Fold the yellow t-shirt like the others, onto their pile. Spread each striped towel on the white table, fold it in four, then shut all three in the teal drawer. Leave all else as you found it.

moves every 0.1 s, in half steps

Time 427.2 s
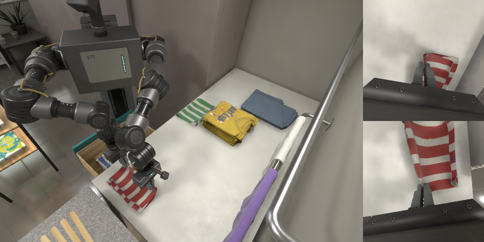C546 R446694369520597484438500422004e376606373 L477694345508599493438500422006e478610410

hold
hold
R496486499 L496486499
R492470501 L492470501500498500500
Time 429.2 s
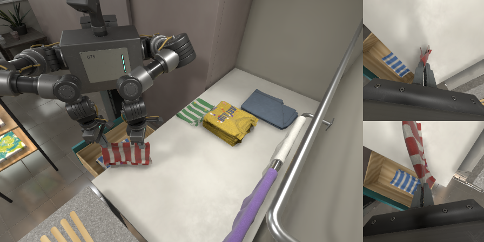C546 R426668378517599500503500400004e356584374 L465668379502600499503499400004e503579423

R480498513502464502500 L480498564501466504500
R482498513500464502500 L479498560502464502500
R484500514500464500500 L477500559502464502500e511494508
R484502514500466500500 L473502557502466500500e501482508
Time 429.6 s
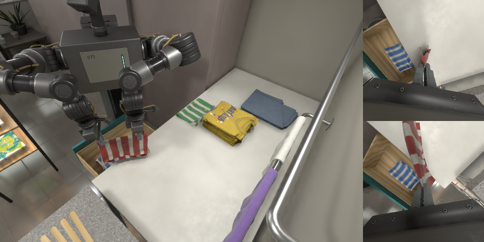C546 R423667381515599504527500404004e353584374 L461668391500600499526499404004e508579425

R484504514500466500500 L471502558502466500500e497484506
R485504516500466500500 L471504558502464500500e498494502
R487506516500466500500 L469506558502464500500
R489506517500466500500 L469508558500464500500
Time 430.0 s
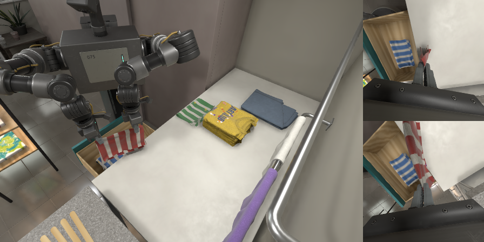C546 R420668384514599507548500412004e351583374 L455669402500600500548500412004e507577426

R491508517500466500500 L465508557500466500500
R491510519500466500500 L463510557500466500500
R491510519500464500500 L461510557502466502500
R491510517500466500500 L463510555502466502500
